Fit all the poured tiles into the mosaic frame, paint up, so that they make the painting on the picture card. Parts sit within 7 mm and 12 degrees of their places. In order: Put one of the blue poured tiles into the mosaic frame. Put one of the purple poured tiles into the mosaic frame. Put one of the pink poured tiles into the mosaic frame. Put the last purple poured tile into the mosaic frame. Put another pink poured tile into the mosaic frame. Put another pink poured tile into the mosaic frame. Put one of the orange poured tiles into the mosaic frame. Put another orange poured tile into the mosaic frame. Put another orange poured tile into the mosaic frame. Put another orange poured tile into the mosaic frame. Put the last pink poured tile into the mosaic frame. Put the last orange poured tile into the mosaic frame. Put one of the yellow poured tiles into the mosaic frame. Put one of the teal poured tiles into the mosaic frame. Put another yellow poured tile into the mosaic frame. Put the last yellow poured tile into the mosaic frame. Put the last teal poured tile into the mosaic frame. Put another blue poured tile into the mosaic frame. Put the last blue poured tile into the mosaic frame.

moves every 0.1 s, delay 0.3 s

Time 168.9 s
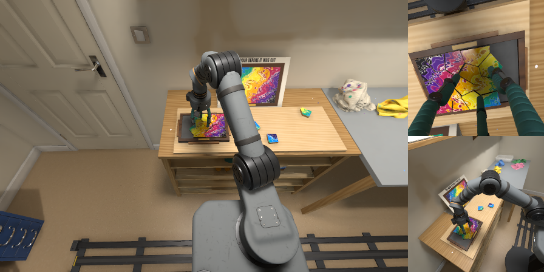C554 R500677406500600501424501435070e517568360

R558500526501460500500
R558500526501459499500
R559501526501459499500
R558501526501460499500
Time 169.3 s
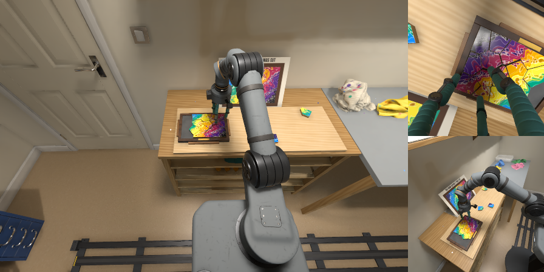C554 R530677419500600502483502401070e534572366

R554503524501463499500
R546506521500468499500
R534510516500476499500
R522514511501484500500
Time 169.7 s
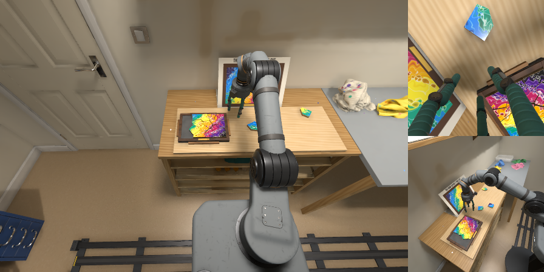C554 R552677428500600502535502406070e550583371

R511511507502491500500
R504504503
hold
hold
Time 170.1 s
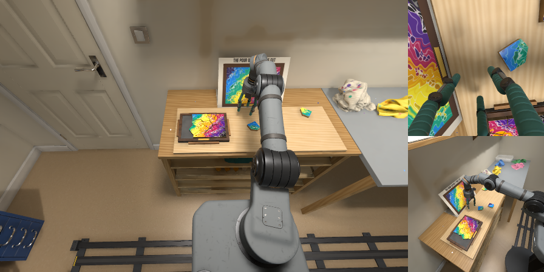C554 R563682433499600503559502419070e557596374

hold
hold
B500499500
B500493500
B500484500
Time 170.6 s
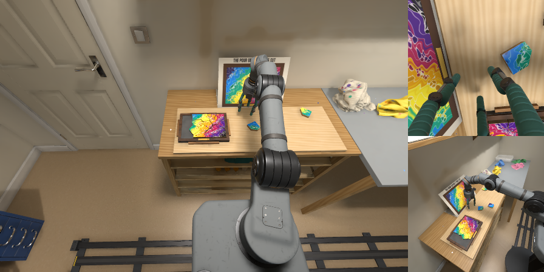C554 R563682433500600503559503419070e557595374

B500473500
B500463499
B500455499
B499449500
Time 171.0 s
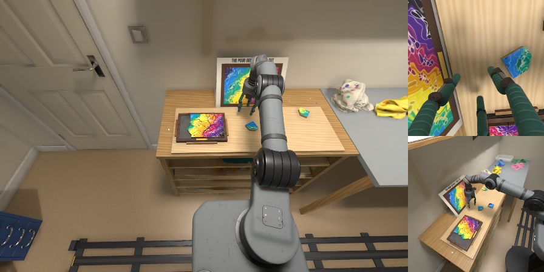C554 R563682433500600503559503419070e557595374

B499443500
B500438499
B500435499
B499434499
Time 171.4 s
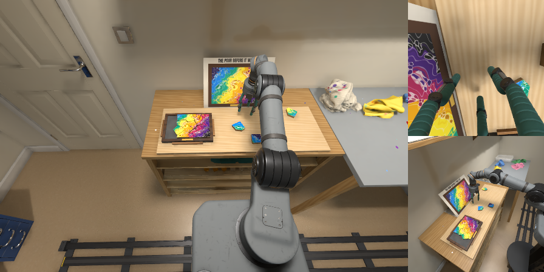C554 R563682433500600504559503419070e554595374

B499434499
B500436500
B500439500
B500444499
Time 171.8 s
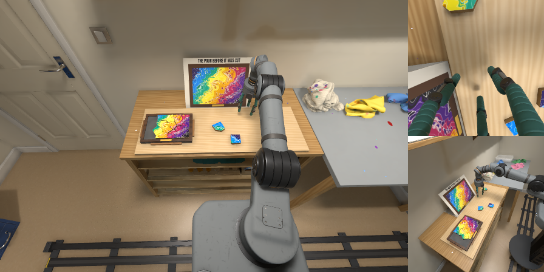C554 R563682433500600503559503419070e557595374

B500451499
B500459500
B500467500
B500476500
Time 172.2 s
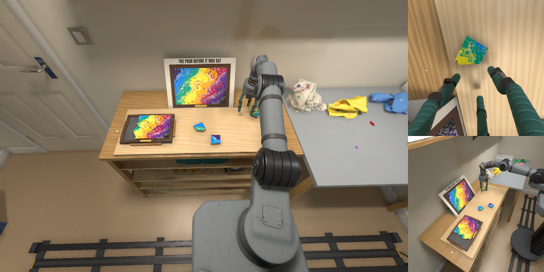C554 R562682433500600503559503419070e556595374

B500486500
hold
hold
hold
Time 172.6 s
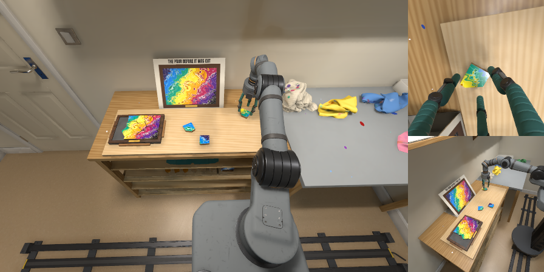C554 R562682433499600503559503419070e556595374

hold
hold
R500505500
R499510501
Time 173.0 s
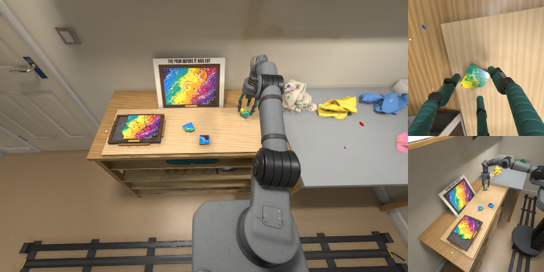C554 R563682433500600503559503419070e557595374

R499513501
R500513501
R501510500
R500507500
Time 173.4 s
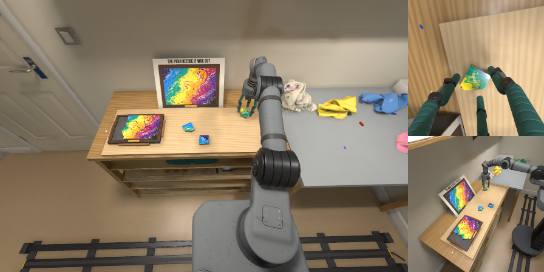C554 R562686433500600503559503419070e557598374

hold
hold
R500500500
hold
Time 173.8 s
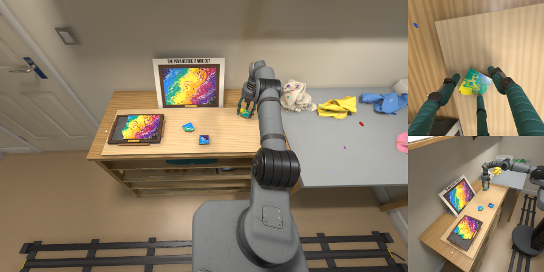C554 R562689433500600503559503419070e557600374

hold
hold
hold
R499500500
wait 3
R500500500500499500480
hold
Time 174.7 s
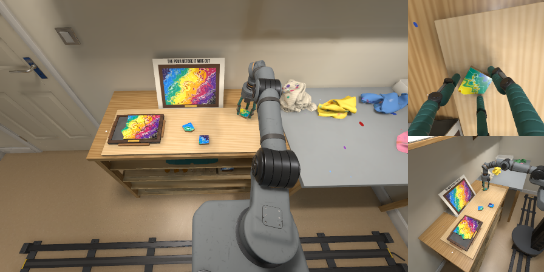C554 R562689433500600503559503419070e556600374

hold
hold
hold
hold
R501499500
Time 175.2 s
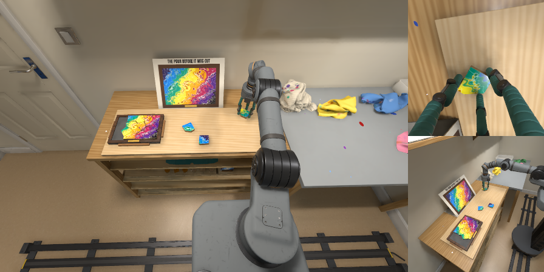C554 R562689433500600503559503420055e556600374

R501490500500500500493
R499480500500501500504
R494476496499506500500
R487478492499512500500
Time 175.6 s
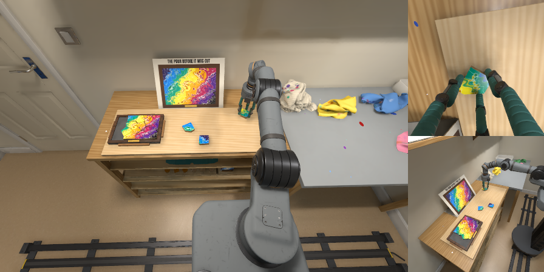C554 R562687433500600504559503420054e557599374

R477483487500521500500
R468487482500530500500
R460492477499537501500
R454497474499543501500
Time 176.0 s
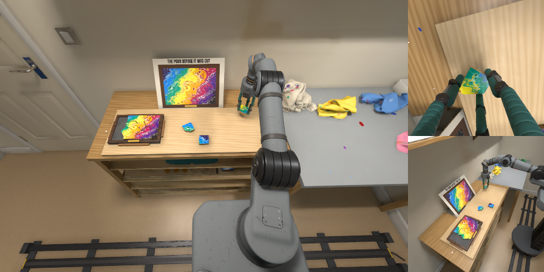C554 R555677429500600504537503407054e553586372

R452500473499546501500
R452500472499546501500
R452500472499546501500
R452500473499547501500
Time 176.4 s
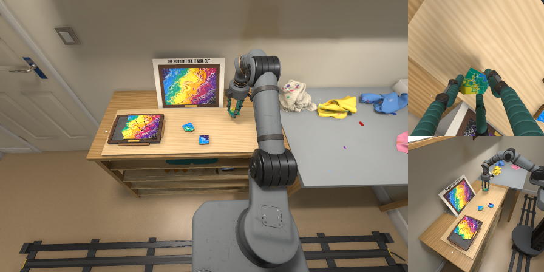C554 R535676418500600503472503404054e541573367

R452500474499547501500
R452500474499546501500
R453500473499546500500
R454501473499545500500
